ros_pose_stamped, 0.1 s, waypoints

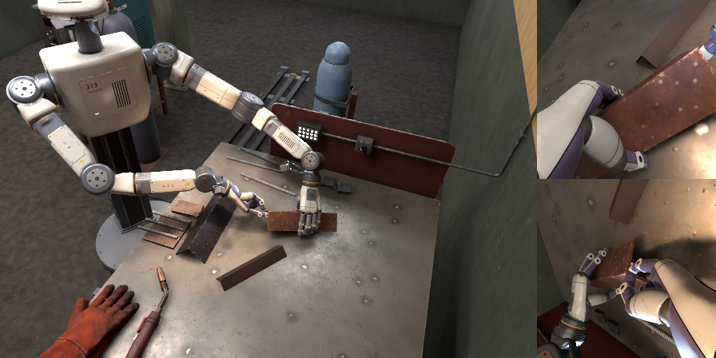R 581 323 120, 25 97 -1, 43 -12 -89, 0, tips 33 78 94, 29 110 121, 5 41 64, -10 38 59, -22 37 55. L 667 408 18, -8 -18 -98, -87 50 -2, 83, tips 16 -2 125, 21 -106 124, 4 -95 125, -13 -100 121, -28 -105 101. Base. Camera 1371 -238 1091, -60 43 -68, 57 82 2
right_pose: {position: {x: 0.5814, y: 0.3229, z: 0.1200}, orientation: {x: -0.705, y: -0.076, z: -0.248, w: 0.660}}
right_gripper: {position: 0.0000}
right_thumb: {thumb_x: 0.0329, thumb_y: 0.0781, thumb_z: 0.0944}
right_index: {index_x: 0.0290, index_y: 0.1100, index_z: 0.1213}
right_middle: {middle_x: 0.0054, middle_y: 0.0406, middle_z: 0.0642}
right_ring: {ring_x: -0.0097, ring_y: 0.0377, ring_z: 0.0587}
right_little: {little_x: -0.0221, little_y: 0.0371, little_z: 0.0548}
left_pose: {position: {x: 0.6672, y: 0.4080, z: 0.0183}, orientation: {x: 0.497, y: -0.862, z: 0.058, w: 0.079}}
left_gripper: {position: 0.0834}
left_thumb: {thumb_x: 0.0157, thumb_y: -0.0022, thumb_z: 0.1246}
left_index: {index_x: 0.0207, index_y: -0.1064, index_z: 0.1239}
left_middle: {middle_x: 0.0037, middle_y: -0.0948, middle_z: 0.1248}
left_ring: {ring_x: -0.0129, ring_y: -0.1002, ring_z: 0.1214}
left_little: {little_x: -0.0281, little_y: -0.1055, little_z: 0.1013}
base: {forward: 0.0000, left: 0.0000, turn_left: 0.000}

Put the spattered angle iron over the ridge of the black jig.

right_pose: {position: {x: 0.5807, y: 0.3228, z: 0.1217}, orientation: {x: -0.705, y: -0.082, z: -0.249, w: 0.659}}
right_thumb: {thumb_x: 0.0329, thumb_y: 0.0780, thumb_z: 0.0945}
right_index: {index_x: 0.0300, index_y: 0.0983, index_z: 0.1252}
right_middle: {middle_x: 0.0055, middle_y: 0.0407, middle_z: 0.0643}
right_ring: {ring_x: -0.0101, ring_y: 0.0373, ring_z: 0.0592}
right_little: {little_x: -0.0223, little_y: 0.0374, little_z: 0.0555}
left_pose: {position: {x: 0.6672, y: 0.4080, z: 0.0263}, orientation: {x: 0.499, y: -0.864, z: 0.042, w: 0.054}}
left_gripper: {position: 0.0687}
left_thumb: {thumb_x: 0.0162, thumb_y: -0.0438, thumb_z: 0.1190}
left_index: {index_x: 0.0203, index_y: -0.0829, index_z: 0.1289}
left_middle: {middle_x: 0.0038, middle_y: -0.0805, middle_z: 0.1241}
left_ring: {ring_x: -0.0119, ring_y: -0.0936, ring_z: 0.1224}
left_little: {little_x: -0.0281, little_y: -0.1054, little_z: 0.1013}
base: {forward: 0.0000, left: -0.0001, turn_left: 0.000}
